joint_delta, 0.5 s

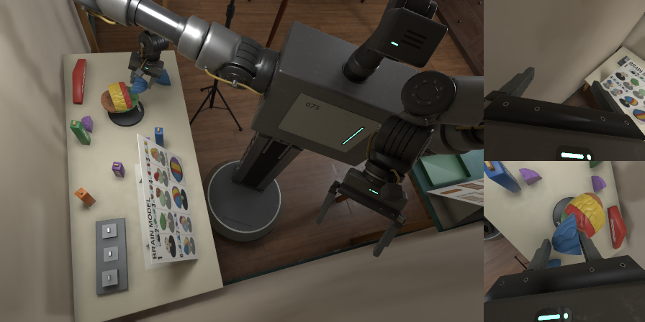R joints -8 101 -126 124 60 -22 -132, -28 -608 1016, 17 -24 -96, 23 -93 27, 54. L joints 156 5 -99 135 -70 10 13, 413 59 1430, 71 0 -71, -31 -90 -32, 110. Torso joints 918. Base. Camera 588 -237 1955, -43 8 -90, -27 94 21

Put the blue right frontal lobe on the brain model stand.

R501419487417539477306497 L500500500501500500501500 B500500500
